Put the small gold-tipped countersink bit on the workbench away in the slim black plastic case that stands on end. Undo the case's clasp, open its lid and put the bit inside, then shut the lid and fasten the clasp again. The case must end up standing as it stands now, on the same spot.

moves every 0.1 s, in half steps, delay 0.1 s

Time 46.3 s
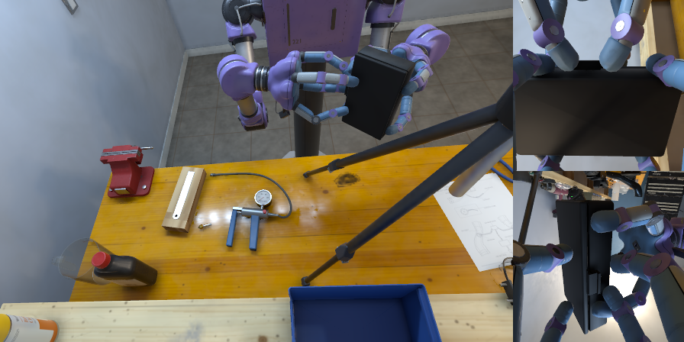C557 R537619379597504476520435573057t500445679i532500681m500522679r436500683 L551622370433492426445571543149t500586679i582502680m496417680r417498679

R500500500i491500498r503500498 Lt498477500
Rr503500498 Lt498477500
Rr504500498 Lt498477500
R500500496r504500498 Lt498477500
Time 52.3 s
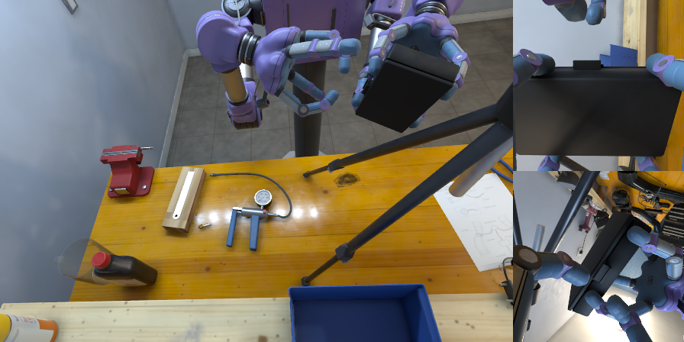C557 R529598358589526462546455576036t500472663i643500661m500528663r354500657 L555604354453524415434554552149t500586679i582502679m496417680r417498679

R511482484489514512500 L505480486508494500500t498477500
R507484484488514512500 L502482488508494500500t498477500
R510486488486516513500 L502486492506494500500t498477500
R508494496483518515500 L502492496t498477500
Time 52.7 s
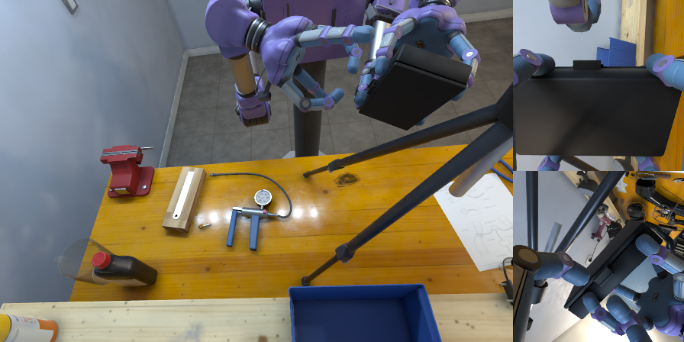C557 R531594354582530451557466575036t500472663i642500661m500528663r354500657 L556600350457530415432551552149t500586679i582502679m496417680r417498679

R508498502483518513500i505500496 Lt498477500
R504500504490510506500 Lt498477500
R500500502496504502500 Lt498477500
Ri501500499 Lt498477500
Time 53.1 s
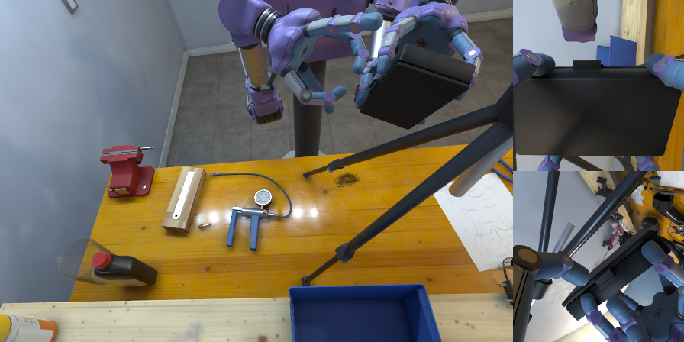C557 R532594354575530441566477572036t500472663i646500658m500528663r354500657 L556600350458530415431551552149t500586679i582502679m496417680r417498679

R502500500 Lt498477500
R502500498 Lt498477500
R508504494 Lt498477500
R518504491 Lt498477500
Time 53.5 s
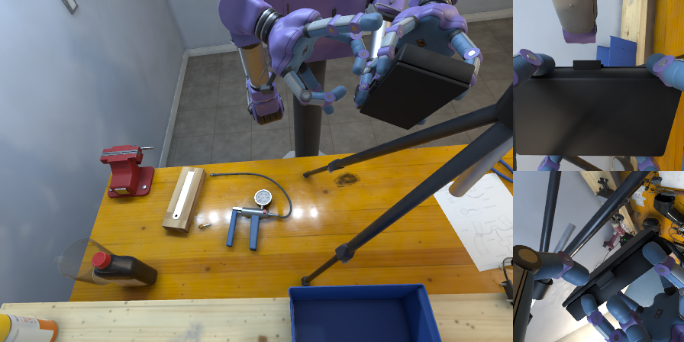C557 R533594353574530440566477571036t500472663i647500657m500528663r354500657 L556600350458530415431551552149t500586679i582502679m496417680r417498679

R522506489 Lt498477500
R521506487 Lt498477500
R519506487 Lt498477500
R517506487 Lt498477500
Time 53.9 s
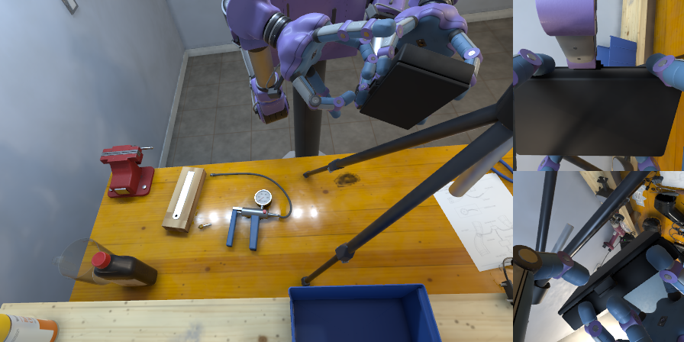C557 R537595351574530441566477571036t500472663i647500657m500528663r354500657 L556600350458530415431551552149t500586679i582502679m496417680r417498679

R510504488 Lt498477500
R502504488 Lt498477500
R498504490 Lt498477500
R496504490 Lt498477499
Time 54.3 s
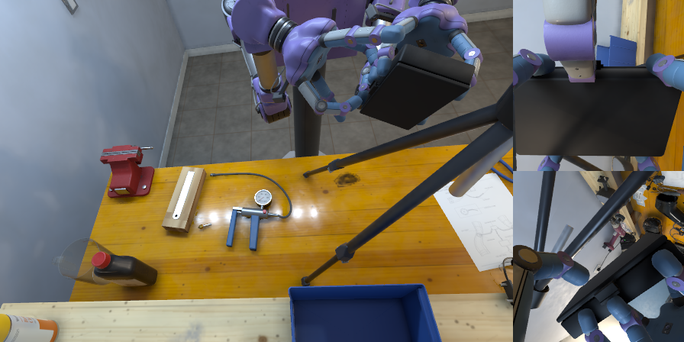C557 R539596348575530441566477572037t500472663i647500657m500529663r354500657 L556600350458530415431551552149t500586679i582502680m496417679r417498679

R494506488m500498499 L498498502500502500500t498477499
R493506486 L498496504t498477500
R493506486m499495498 Lt498477500
R493506486m499493498 Lt498477499
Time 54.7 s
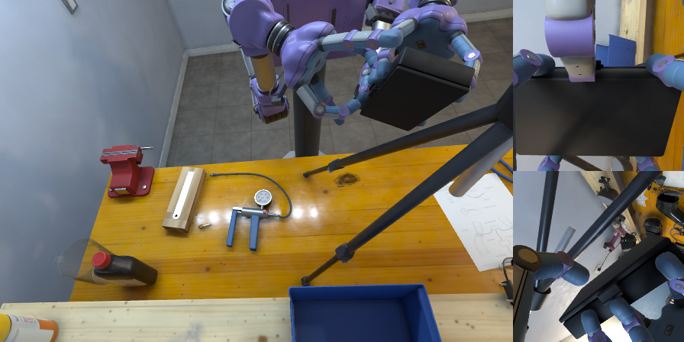C557 R538597347575530441566477572041t500472663i647500657m501533664r354500657 L556601349458531415431551552149t500586679i582502680m496417679r417498679

R496506488m499491497 Lt498477499
R498506490m498489496 Lt498477499
Rm498487495 Lt498477499
Rm498486495 Lt498477499
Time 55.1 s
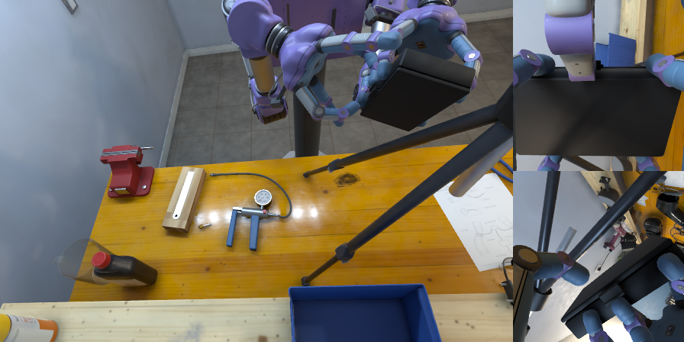C557 R537597346575530441565477572043t500472663i647500657m501535665r354500657 L556601349459532414431551551149t500586679i582502680m496417679r417498679

Rm497485494 Lt498477499
Rm497484493 Lt498477499
Rm497483493 Lt498477499
Rm497482492 Lt498477499
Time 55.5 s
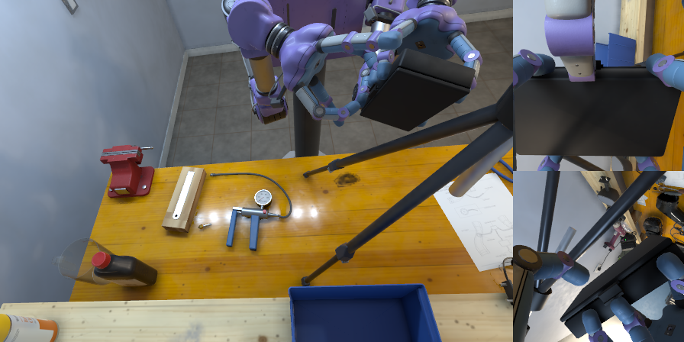C557 R538597346575530441565477572041t500472663i647500657m501533665r354500657 L556601349459532414431551551149t500586679i582502680m496417679r417498679

Rm496482492 Lt498477499
Rm496481491 Lt498477499
Lt498477499
R494506490m496481490 Lt498477499
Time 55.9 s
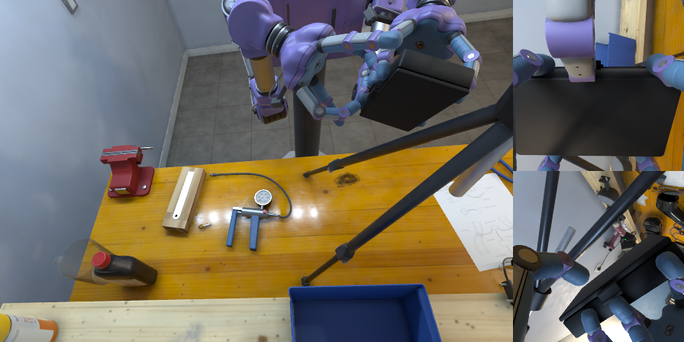C557 R538597346575530441565477572040t500472663i647500657m501532665r354500657 L556601349460532414431551551149t500586679i582502680m496417679r417498679

R490508488m496481490 Li467498497m504534497r535502497
R487508485m496480489
R485508485m496479488
R485506487m495478487
